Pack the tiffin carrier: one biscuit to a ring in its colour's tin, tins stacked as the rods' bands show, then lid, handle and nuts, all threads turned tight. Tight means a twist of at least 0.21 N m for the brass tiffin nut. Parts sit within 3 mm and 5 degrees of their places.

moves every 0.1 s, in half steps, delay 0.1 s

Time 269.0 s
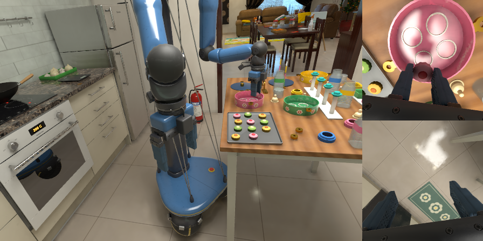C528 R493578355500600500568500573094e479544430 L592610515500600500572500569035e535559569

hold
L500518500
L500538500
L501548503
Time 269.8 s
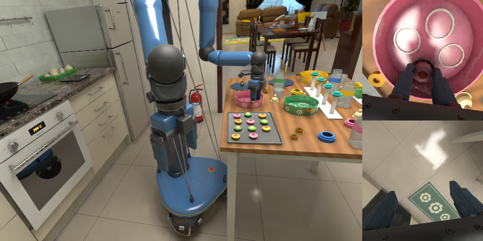C528 R493579355500600500568500573094e479544430 L592622515500600501572500569035e534559569

L500502500
hold
hold
hold
L500482500
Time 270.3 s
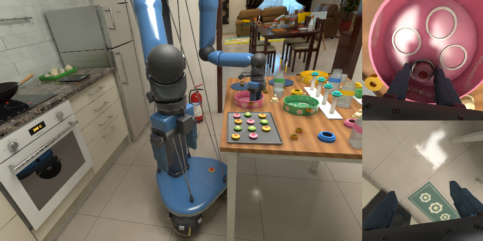C528 R493579355500600500568500573094e479544430 L592623515500600501572500569044e535559569

L499462497
L494446484
L489438466
L481446441
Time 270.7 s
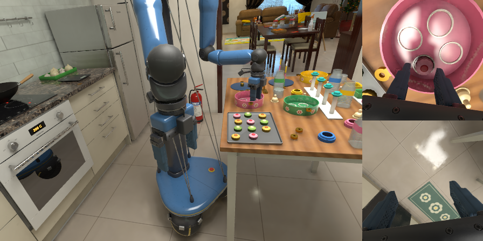C528 R493579355500600500568500573094e479544430 L592616513500600500572500569044e535559569

L473460419
L470476407
L469488400
L467494399
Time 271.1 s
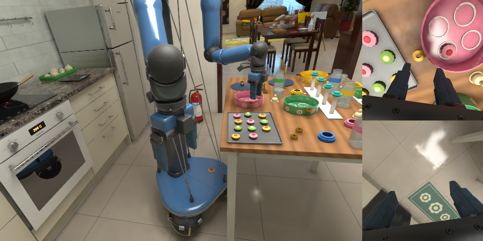C528 R493578355500600500568500573094e479544430 L586606497500600501572499569044e543560562

L467498399
L467500399
L467500399
L467502399
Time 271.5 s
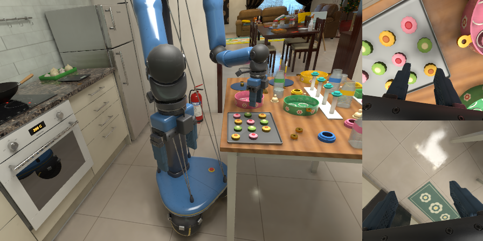C528 R493579355500600500568500573094e479544430 L579606474500600501572499569044e549559547

L467502399
L469506400
L468512402
L472522412
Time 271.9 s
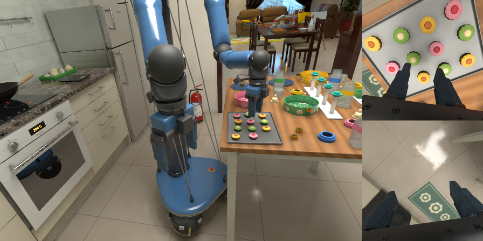C528 R493579355500600500568500573094e479544430 L572607452500600501572499569044e552554528

L476532427
L485538456
L495536482
L502522496
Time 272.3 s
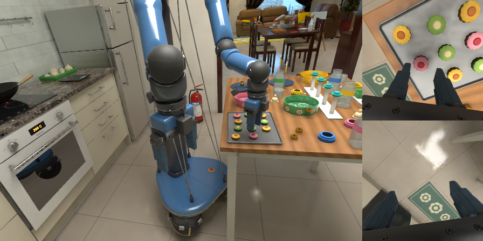C528 R493579355500600500568500573094e479544430 L566613436500600501572499569044e552546513

hold
hold
L499500502
hold
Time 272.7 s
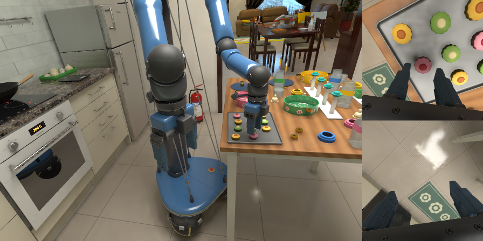C528 R493578355500600500568500573094e479544430 L566616435500600501572500569044e552546513

hold
L500514500500502500500
L501530503498502499500
L501532503
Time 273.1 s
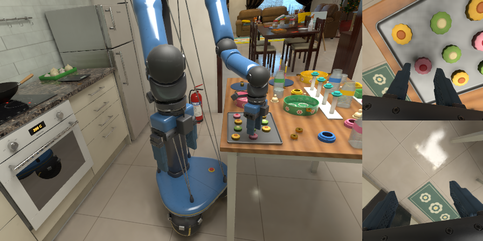C528 R493579355500600500568500573094e479544430 L566617435500600501573500569044e552546512

L499526502
L500514500
hold
hold
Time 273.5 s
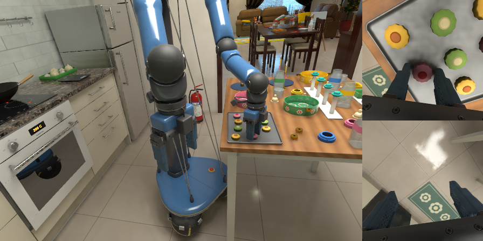C528 R493579355500600500568500573094e479544430 L566623436500600500573500569044e552545512

L500500500500500500490
hold
hold
hold
hold
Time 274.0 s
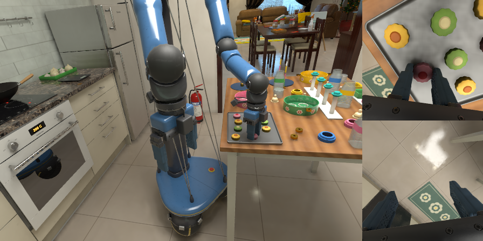C528 R493579355500600500568500573094e479544430 L566623435500600500573500569035e552545512

hold
L499480502
L501462507
L504452530
L508450559
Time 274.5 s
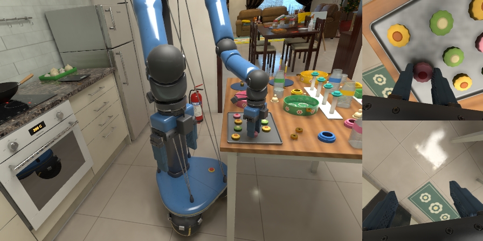C528 R493579355500600500568500573094e479544430 L566619436500600500573500569035e552547514

L514462585
L515476602
L515488610
L515496610
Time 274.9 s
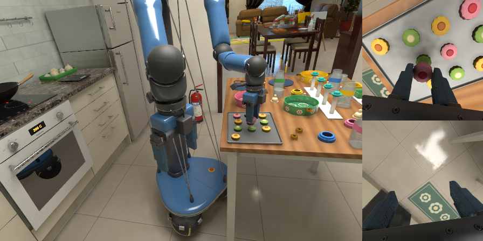C528 R493579355500600500568500573094e479544430 L569611453500600499573500569035e550555531

L515500610
L515502610
L517502611
L516500609
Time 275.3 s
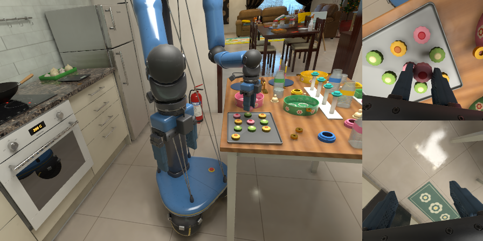C528 R493579355500600500568500573094e479544430 L573610478500600499573500569035e546560553

L516500609
L516500609502498501500
L516500609
L516500609
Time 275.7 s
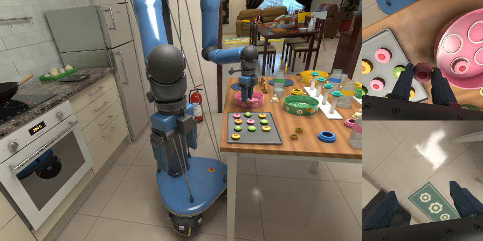C528 R493578355500600500568500573094e479544430 L576610502499600500572501569035e538559571

L516502604
L515502597
L511500576
L508500550
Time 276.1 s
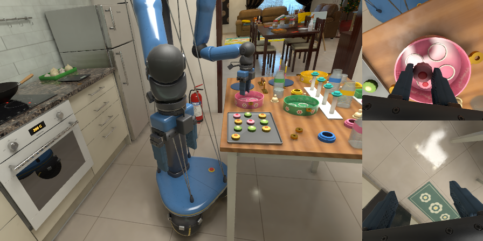C528 R493578355500600500568500573094e479544430 L580610525499600500572501569035e523556580

L504502524
hold
L502500501
L502500501501500498500
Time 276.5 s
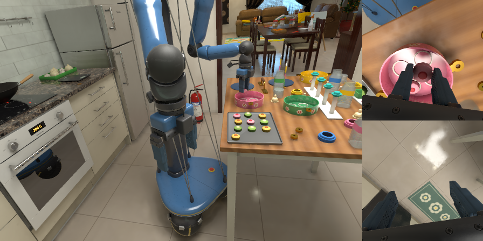C528 R493579355500600500568500573094e479544430 L581610531499600500572500569035e518554580

hold
hold
L497516501
L497536501
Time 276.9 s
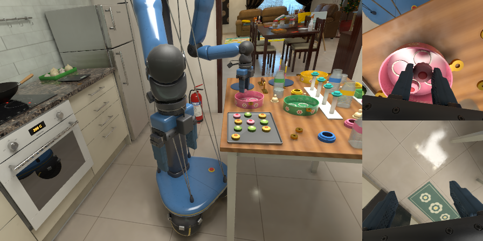C528 R493579355500600500568500573094e479544430 L581610531500600500572500569035e518554581

L499546502
L499550502
L499540502
L500524500500500500508
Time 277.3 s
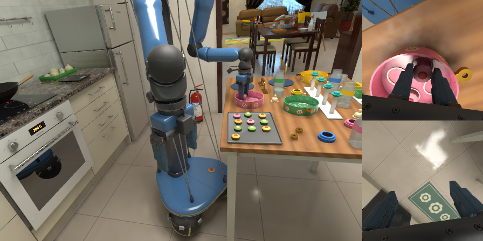C528 R493579355500600500568500573094e479544430 L581620532500600501572500569035e518554581

L500510500
hold
hold
hold
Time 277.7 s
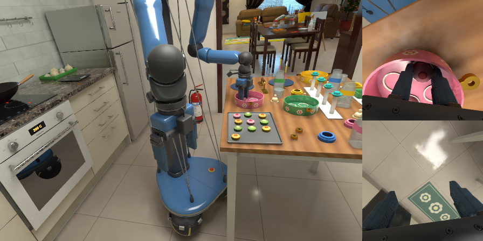C528 R493579355500600500568500573094e479544430 L581623532500600501572500569035e518554580

hold
L500500500
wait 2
L500484500
L499468497
L497456483500498500500
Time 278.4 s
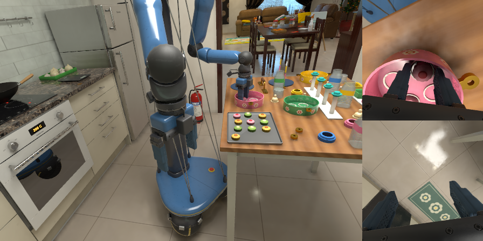C528 R493579355500600500568500573094e479544430 L581622532500600500572500569043e518554581

L494450464500496500500
L493456439500494500500
L491468419499490502500
L490482407499490502500
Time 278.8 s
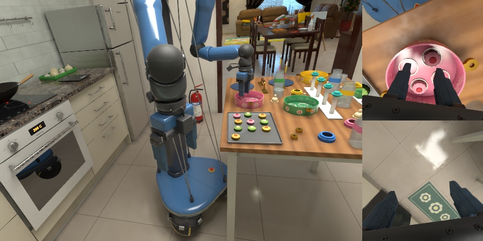C528 R493578355500600500568500573094e479544430 L579612524501600500570499571043e524556581

L489492405500490500500
L487496404500490500500
L488498402499490502500
L488498402499488502500
